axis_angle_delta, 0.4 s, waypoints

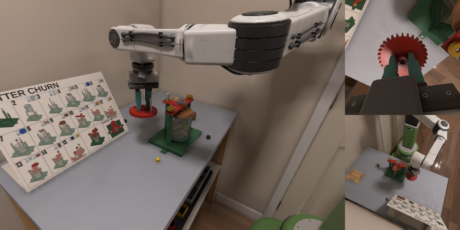R 737 293 207, 0 1 -100, -63 -77 -1, 23. Base. Camera 359 724 472, 45 -76 -46, -84 -53 6

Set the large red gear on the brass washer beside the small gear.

position: 0.0 -6.0 3.9; rotation: -0.01 0.00 1.00 33.7; gripper: 0.1
base: 0.0 -0.1 0.0
